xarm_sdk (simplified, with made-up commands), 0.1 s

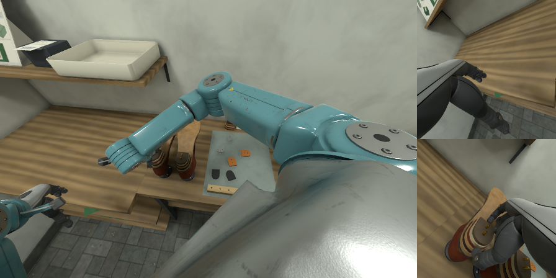R 487 -105 162, 11 -2 -99, 67 -73 9, 41, tips 15 9 117, 15 85 118, 6 44 72. L 482 184 187, 0 0 -100, -100 0 0, 96, tips 15 12 123, 21 -106 124, 4 -106 125. Base. Head -42 49. Camera 109 -52 628, 48 -44 -76, -67 -74 0
right.set_servo_cartesian([486.8, -105.5, 162.2, 174.6, -3.7, 43.0])
right.set_gripper_position(364)
right.move_thumb(15.0, 8.6, 117.1)
right.move_index(15.3, 85.0, 118.1)
right.move_middle(6.2, 44.2, 71.9)
left.set_servo_cartesian([482.3, 183.5, 186.6, -180.0, 0.0, -90.0])
left.set_gripper_position(850)
left.move_thumb(15.1, 12.0, 123.1)
left.move_index(21.2, -105.7, 124.2)
left.move_middle(4.1, -106.2, 125.3)
base.move(0.0, 0.0, 0.0)
head.move(-42.4, 49.2)

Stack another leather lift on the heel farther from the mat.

right.set_servo_cartesian([486.8, -105.5, 165.7, 174.6, -3.7, 43.0])
right.set_gripper_position(367)
right.move_thumb(14.9, 8.4, 117.0)
right.move_index(15.2, 85.6, 118.5)
right.move_middle(6.2, 44.0, 73.7)
head.move(-42.2, 49.2)
